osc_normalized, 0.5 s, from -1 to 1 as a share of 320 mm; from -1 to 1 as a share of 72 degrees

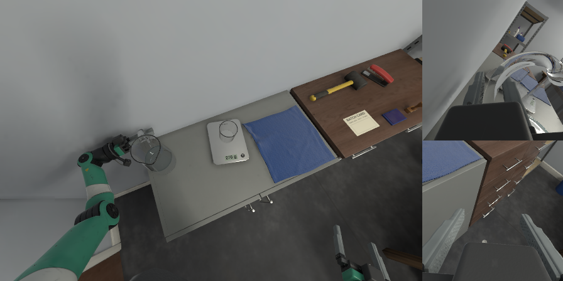R 294 -441 988, 78 -25 -57, -16 -96 21, 80. L 403 342 974, 78 -63 0, -50 -61 61, 23. Base. Head 20 69. Camera 253 19 1525, 34 13 -93, 34 -94 0

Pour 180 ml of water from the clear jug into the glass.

[0.000, 0.000, 0.000, 0.000, 0.000, 0.000, -1.00, 0.001, -0.002, 0.000, 0.000, 0.000, 0.000, 1.00, 0.000, 0.000, 0.000, 0.000, 0.000]
